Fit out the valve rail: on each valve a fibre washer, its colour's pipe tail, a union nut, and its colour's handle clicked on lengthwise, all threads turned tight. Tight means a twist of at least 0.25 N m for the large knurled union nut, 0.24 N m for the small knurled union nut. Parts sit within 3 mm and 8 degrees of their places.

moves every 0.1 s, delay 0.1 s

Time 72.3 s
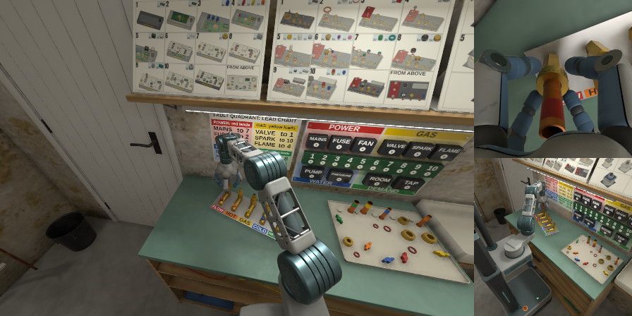C537 R489661405500600500494500400049t500466657i534500657m500534658r466500657e521580343

R500500500500502500500t500504500i496500500m500496500r504500500
R500500500500518500500t500500501i499500500m500499500r501500500
R500500500500537500500t500505498i492500497m500492497r509500497
R500500500500550500500t500510495i484500493m500484492r517500492
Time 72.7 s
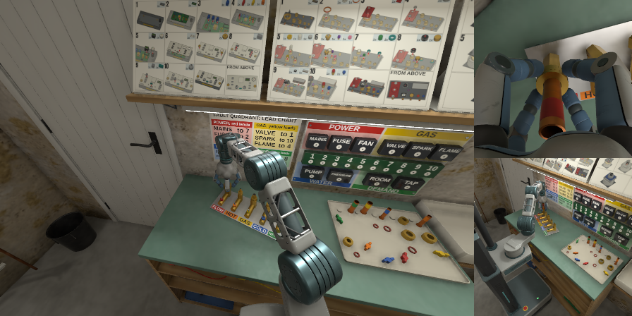C537 R489661405500600500500500400040t500471657i529500657m500529657r470500658e521580343

R501500500501555500500t500514494i479500490m500479490r522500490
R501499500501555500500t500512495i481500491
R501499501500555500500m500481491
R501499501500554500500
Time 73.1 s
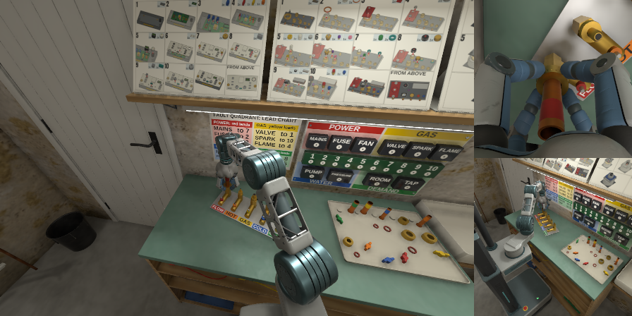C537 R489662405500600500431500428035t500473656i526500656m500527656r472500656e520578342

R501499501500554500500
R501499501500555500500r520500491
R501499501500555500500
R501499500500555500500
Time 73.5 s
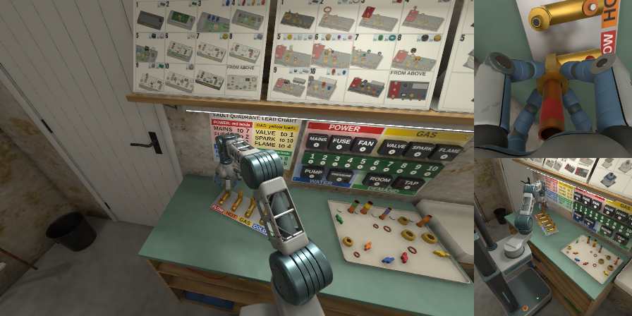C537 R489662405500600500400500499035t500473656i526500656m500527656r472500656e518578342

R501499500500555500500
R501499500500555500500
R501499500500554500500
R502499500500554500500
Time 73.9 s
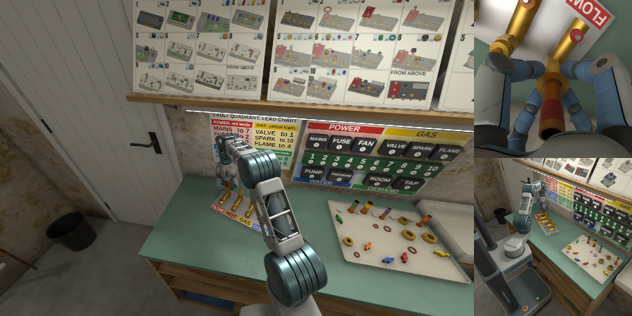C537 R489662405500600500430500571035t500473656i526500656m500527656r472500656e516577341

R502499500500555500500
R502499500500555500500
R502499500500555500500
R502499500500555500500
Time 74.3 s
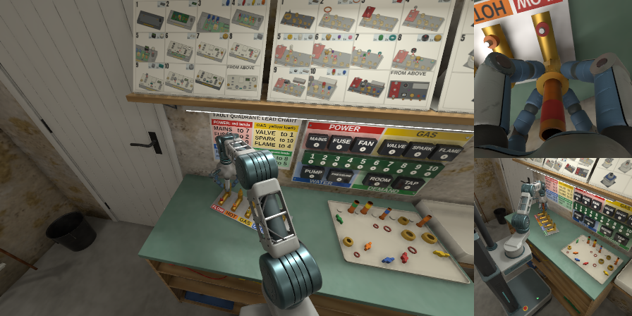C537 R489662405500600500492500600035t500473656i526500656m500527656r473500656e514577340

R501499500500554500500
R501499500500554500500e492502497
R501499500500555500500
R501499499500555500500
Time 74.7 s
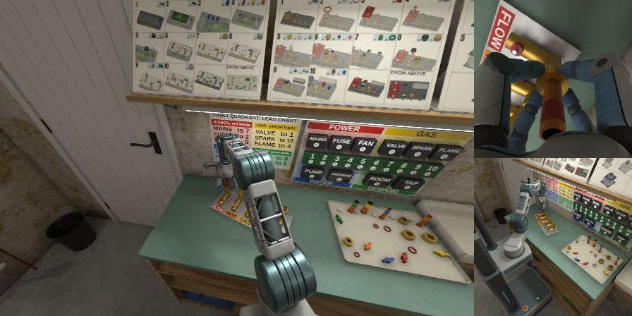C537 R488662405500600500572500569035t500473656i526500656m500527656r472500656e512577339

R501499499500554500500
R501498499500554500500
R501498500500555500500
R501499500500555500500
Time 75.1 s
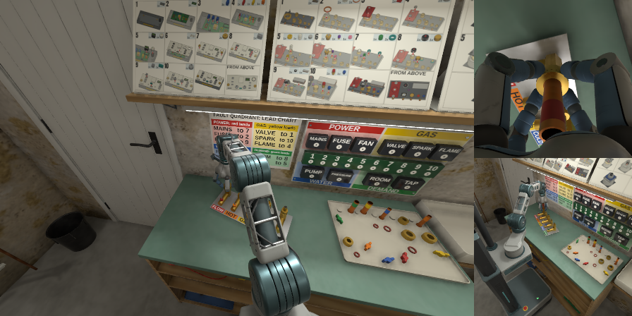C537 R489662405500600500600500506035t500473656i526500656m500527656r473500656e510578338

R501499500500555500500
R501498500500542500500
R500498500500521500500
hold
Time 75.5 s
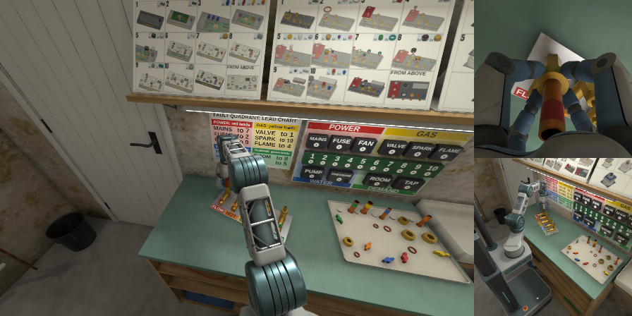C537 R489662405500600500571500430035t500473656i526500656m500527656r472500656e509579338

hold
hold
hold
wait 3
R500498500500505500500t500505498i490500496m500490496r511500496
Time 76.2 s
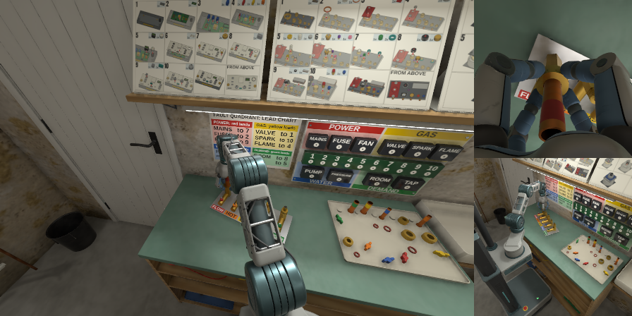C537 R489662405500600500568500427035t500473656i526500656m500527656r472500656e508579338

R500498500500507500500t500499500i501500500m500499500r501500500
R500498500500502500500t500498500i502500500m500502500r498500500
R500498500500492500500t500497500i504500500m500504500r496500500
R500499500500473500500
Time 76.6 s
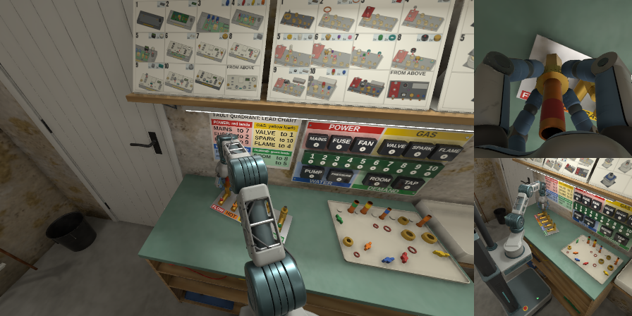C537 R489661405500600500566500425040t500471656i529500656m500529657r470500657e508579338

R500500499500456500500i502500500
R500501499500447500500t500498500i502500500m500502500
R500500500500445500500t500498501i503500501m500502501r498500500
R500500500500445500500t500497501m500502501
